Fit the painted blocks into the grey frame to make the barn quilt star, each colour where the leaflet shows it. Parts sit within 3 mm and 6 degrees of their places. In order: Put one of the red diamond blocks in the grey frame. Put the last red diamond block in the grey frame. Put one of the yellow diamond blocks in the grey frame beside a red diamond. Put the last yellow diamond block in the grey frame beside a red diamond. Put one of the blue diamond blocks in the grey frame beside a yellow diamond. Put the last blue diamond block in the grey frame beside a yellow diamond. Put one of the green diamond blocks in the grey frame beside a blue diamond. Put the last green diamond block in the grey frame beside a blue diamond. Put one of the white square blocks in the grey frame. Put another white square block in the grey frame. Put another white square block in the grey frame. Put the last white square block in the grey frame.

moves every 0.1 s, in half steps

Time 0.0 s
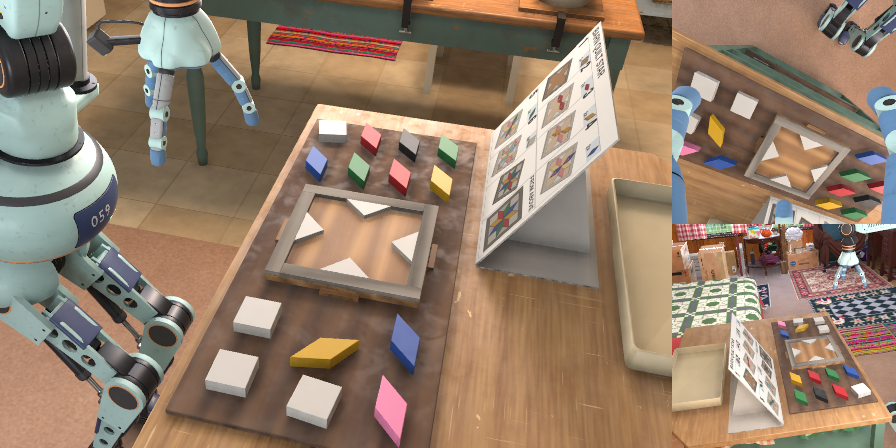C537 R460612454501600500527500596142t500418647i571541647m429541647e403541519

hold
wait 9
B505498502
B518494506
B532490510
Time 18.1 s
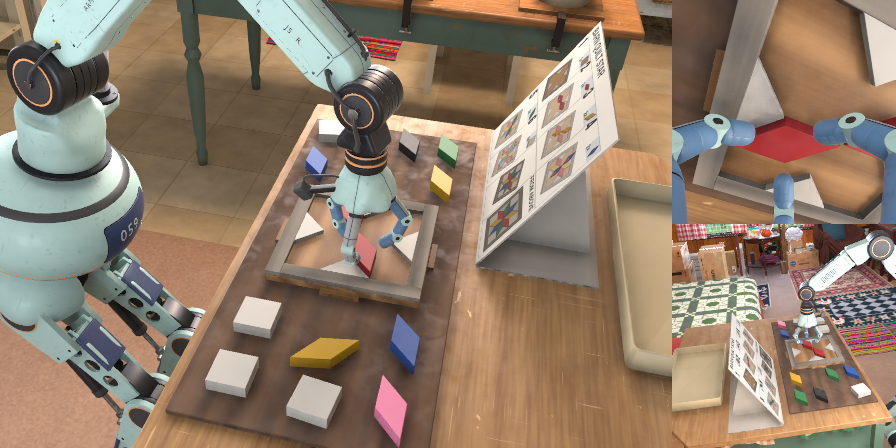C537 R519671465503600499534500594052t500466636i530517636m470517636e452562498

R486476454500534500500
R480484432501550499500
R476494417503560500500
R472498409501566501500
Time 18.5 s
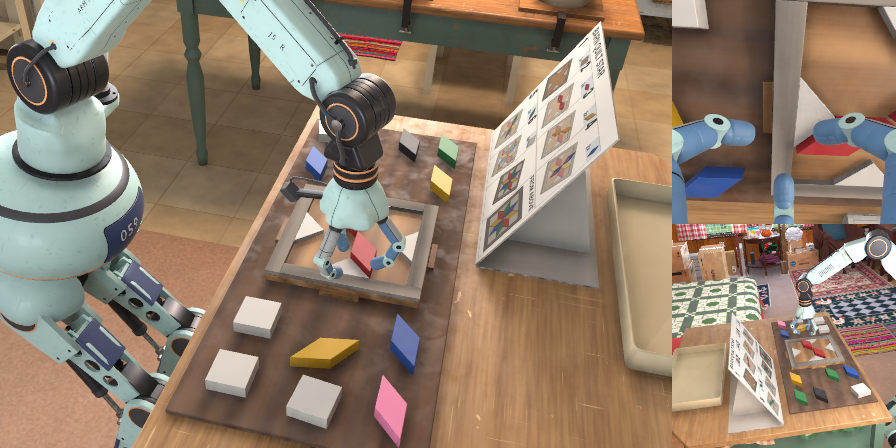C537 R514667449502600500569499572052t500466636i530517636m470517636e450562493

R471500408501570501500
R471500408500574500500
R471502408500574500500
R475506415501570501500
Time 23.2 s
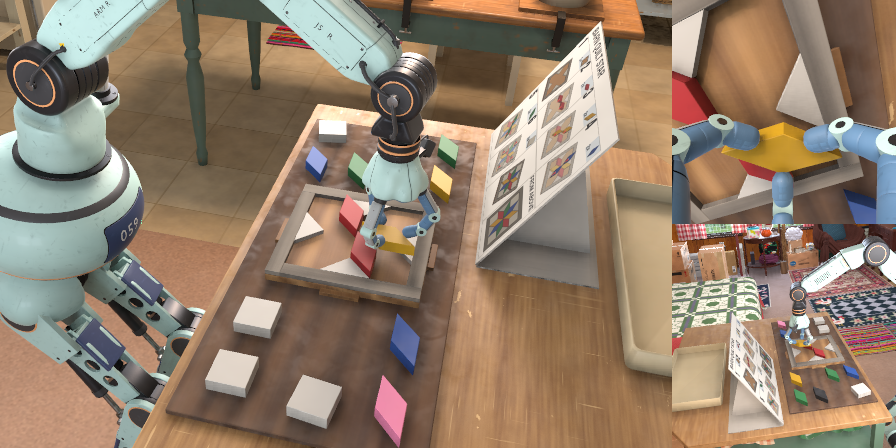C537 R530668469501600500542499409040t500470633i523513632m475513633e457567499

R501498499500500500500t500501500i496501499m506498497
hold
R500500500m507497497
R499502501
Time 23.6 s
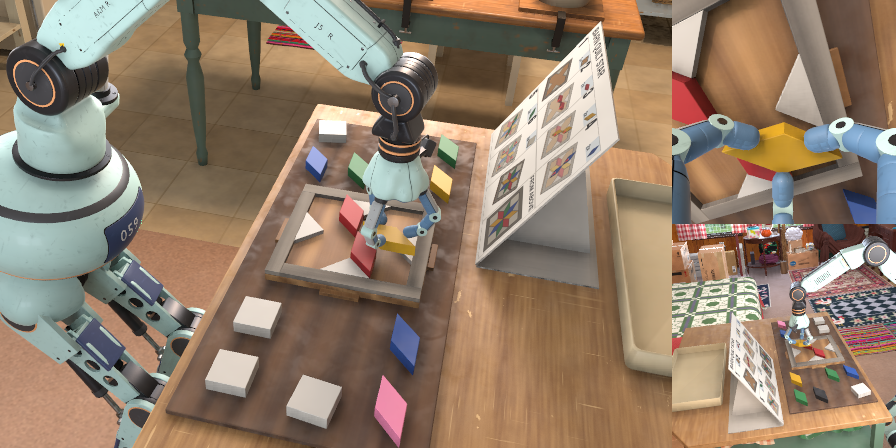C537 R530668469501600500541499409040t500470633i523513632m475513633e457567499

R498510504499496501500
R498516507498490504500
R495516507i497501499
R494512505499498501500
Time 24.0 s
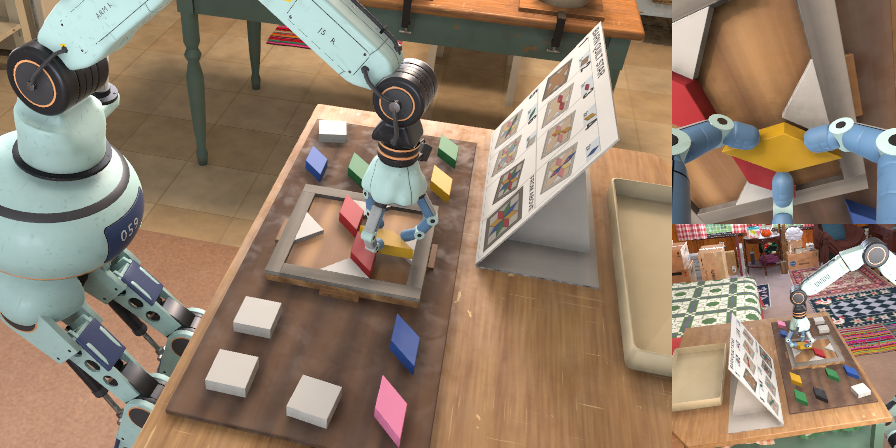C537 R529671471499600499545499411040t500470633i523513632m475513633e458568500

R496508504
R499506501
R500506500
R500506500t500501499
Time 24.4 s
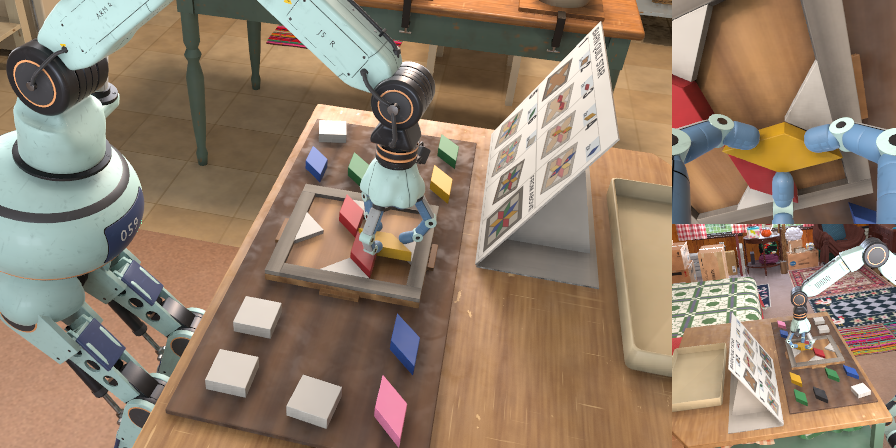C537 R529672471499600498545499411040t500470633i523513632m475514633e459568500

hold
R500502500
Rm507497496
Ri496500499m508497496
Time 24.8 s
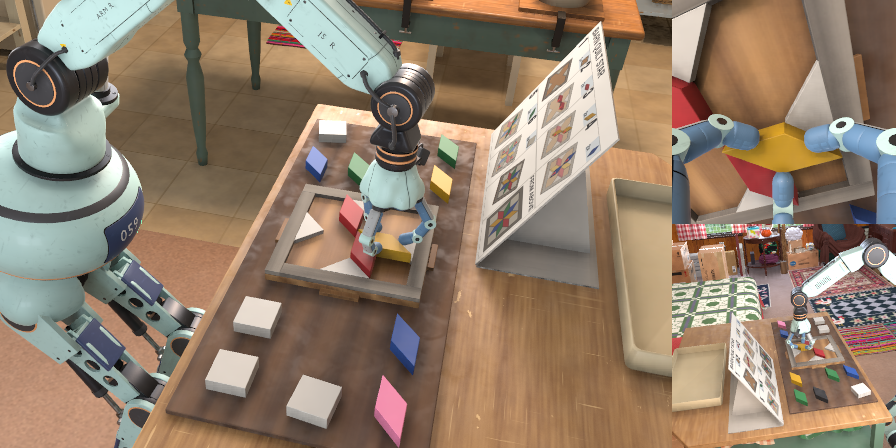C537 R529673471499600498545499411041t500470633i523513632m475514632e459568500

Ri497500499m506497497
Rt500501500i499500500m502499500
Rt500499500i501501500m499500500
Rt500497500i503502500m497502500
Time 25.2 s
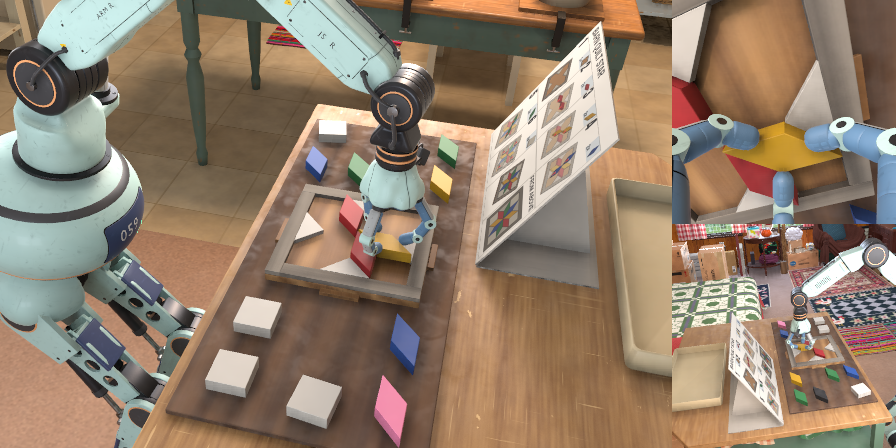C537 R529673471499600498545499411041t500470633i523513633m475514633e459568500

Rt500494503i505503501m495503503
Rt500496502i506503503
Rt500498502
Rm498502502
R500500500
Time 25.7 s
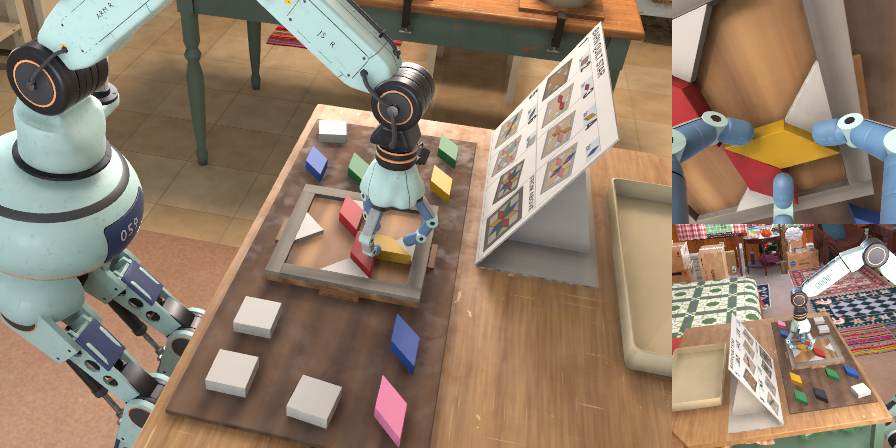C537 R529672471499600498545499411051t500465635i530517635m472516635e459568500

R500498500i500501500m497502502
R500494500
R505482509500504500500m498502501
R513472523500510500500m500501500
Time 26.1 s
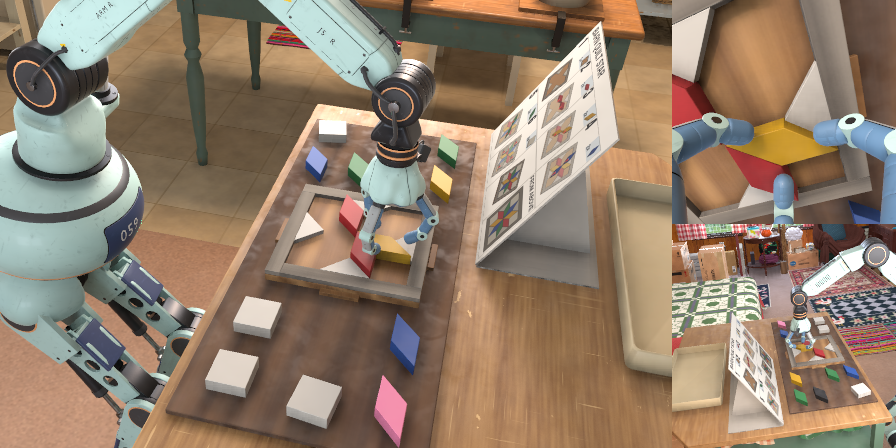C537 R529670472499600498544499410053t500465635i529517636m469518636e458567500

R531476553501522499500m501500499
R549486582501534499500
R560496600500542500500
R563500607500546500500
